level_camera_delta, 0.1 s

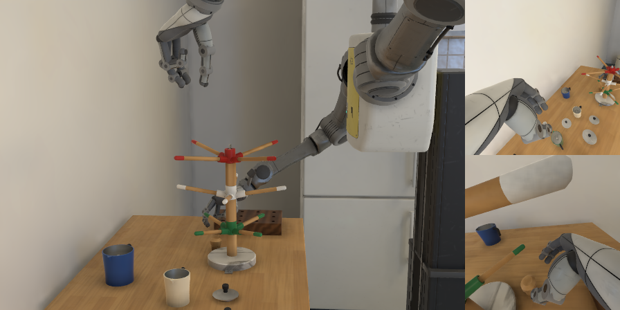R -57 567 1697, -23 77 -60, -93 0 36, 61, tips 12 12 134, 26 89 136, 7 90 135, -11 43 72. L -74 51 998, 13 97 22, 86 0 -52, 29, tips 15 -28 134, 25 -73 135, 7 -74 135, -11 -44 72. Base. Camera 647, 0 19 98, 100 2 0

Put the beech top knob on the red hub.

R499517487500500500490t501506500i500495500m500495500 L500500500500500500501t500500500i500500500m500500499r500500500 B500500500
